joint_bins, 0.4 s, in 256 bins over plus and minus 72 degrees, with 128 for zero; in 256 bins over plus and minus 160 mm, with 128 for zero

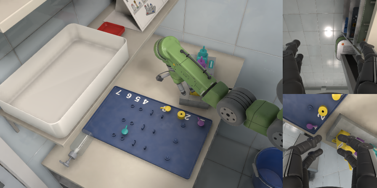R joints 16 -7 69 47 87 163 128, 449 -380 1022, -24 -24 -94, 70 -71 0, 34, tips 18 -25 147, 18 25 146, -18 25 146, -18 -25 146. L joints 23 -18 88 40 56 -142 123, 468 360 1043, 0 0 -100, 0 -100 0, 126, tips 18 74 147, 18 -74 147, -18 -74 147, -18 74 147. Torso joints 820. Base. Camera 189 321 1873, 37 -52 -77, -86 -51 -7

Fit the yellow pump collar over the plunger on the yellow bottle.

129 124 112 151 146 114 124 56 128 131 128 128 125 128 128 125 128 128 131 128 128 128 128 128 128 128 128 255 128 128 128 128 128 128 128 128 128 128 128 128 128 128 128 128
